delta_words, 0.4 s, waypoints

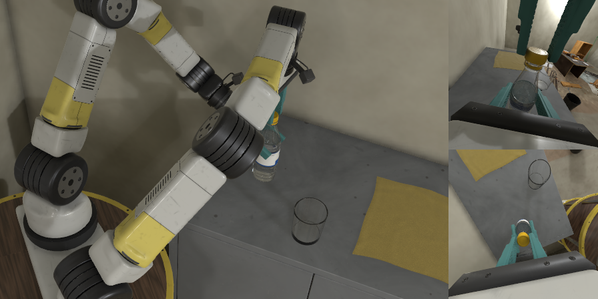R 187 1245 1250, 0 100 0, -55 0 -83, 31. L 197 1351 1243, 75 42 -51, -56 0 -83, 55. Camera 2368, 4 74 67, 100 -6 0

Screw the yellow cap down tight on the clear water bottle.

R down 2 cw 51 close 8 L down 1 tipaway 0 close 5
